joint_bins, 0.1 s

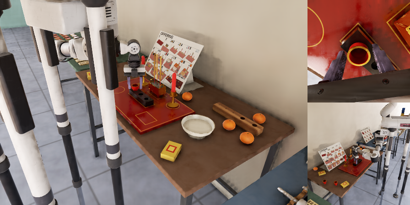R joints -90 77 102 134 108 91 -85, 553 117 65, 1 0 -100, 64 -77 0, 52. Torso joints 682. Base. Camera -311 -653 631, 69 52 -50, 60 -80 1

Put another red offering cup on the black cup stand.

128 129 123 129 124 131 127 121 128 128 128 128
